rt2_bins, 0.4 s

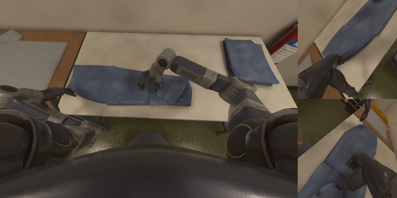R 420 2 876, -1 -19 -98, 4 98 -19, 47, tips 15 16 124, 21 78 125, 4 78 125, -13 78 122, -27 80 109. L 327 460 878, -14 5 -99, -91 38 15, 96, tips 15 12 123, 21 -106 124, 4 -106 125, -13 -107 122, -28 -104 102. Base. Head 0 66. Camera 93 1 1459, 40 0 -91, 0 -100 0

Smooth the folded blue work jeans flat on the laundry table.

0 128 135 141 145 127 128 130 128 128 128 128 128 128 128 128 128 128 128 128 128 128 128 128 128 128 128 128 128 0 128 128 128 128 128 128 128 128 128 128 128 128 128 128 128 128 128 128 128 128
